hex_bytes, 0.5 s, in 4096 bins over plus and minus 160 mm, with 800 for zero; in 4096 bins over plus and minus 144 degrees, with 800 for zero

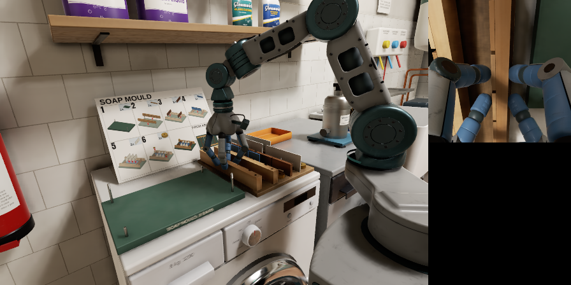R 19 274 662, 0 100 0, -98 0 20, 36, tips 0 -28 157, 28 0 158, 0 28 158, -27 0 157. Base. Camera 327, -2 30 95, 100 7 0

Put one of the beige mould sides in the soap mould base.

800800800800800800EBB80091177665480070F80065470F9A3800713800800800
